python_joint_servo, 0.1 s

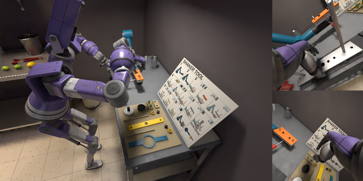R joints 117 38 -71 116 65 -92 64, 505 -64 307, 0 0 -100, 99 17 0, 11, tips 15 29 124, 15 65 125, 6 43 74, -10 40 66. L joints 51 89 -58 139 26 -52 72, 370 286 70, 0 0 -100, -100 2 0, 73, tips 14 -3 124, 24 -91 126, 7 -91 126, -10 -40 66. Torso joints 433. Base. Camera 303 -792 796, 19 73 -65, 97 -25 -1
right.servo_j([2.039, 0.655, -1.237, 2.022, 1.137, -1.613, 1.122])
right.gripper.move(0.011)
right.move_thumb(0.015, 0.029, 0.124)
right.move_index(0.015, 0.065, 0.125)
right.move_middle(0.006, 0.043, 0.074)
right.move_ring(-0.010, 0.040, 0.066)
left.servo_j([0.896, 1.557, -1.021, 2.427, 0.453, -0.908, 1.261])
left.gripper.move(0.073)
left.move_thumb(0.014, -0.003, 0.124)
left.move_index(0.024, -0.091, 0.126)
left.move_middle(0.007, -0.091, 0.126)
left.move_ring(-0.010, -0.040, 0.066)
torso.move(0.433)
base.move(0.000, 0.000, 0.000)

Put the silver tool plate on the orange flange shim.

right.move_thumb(0.015, 0.028, 0.124)
left.servo_j([0.875, 1.529, -1.036, 2.400, 0.409, -0.899, 1.273])
left.move_index(0.024, -0.090, 0.126)
